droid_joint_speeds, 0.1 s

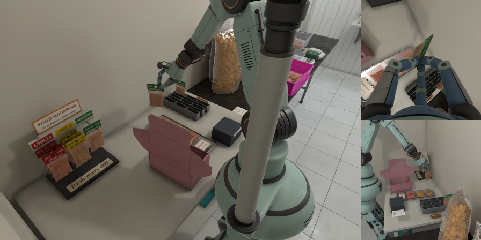R joints 23 20 117 68 31 -27, 531 -103 272, 55 27 -79, 56 -82 11, 0, tips 0 -10 146, 7 4 146, -5 4 146. Torso joints 319. Base. Camera -147 589 837, 49 -61 -62, -77 -64 1

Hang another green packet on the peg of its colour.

[-0.35, -0.05, 0.17, 0.13, 0.06, -0.51, 1.00, 0.000, 0.000, 0.000, 0.000, 0.000, 0.000, 0.000, 0.000, 0.000, 0.000, 0.000, 0.000, 0.00]
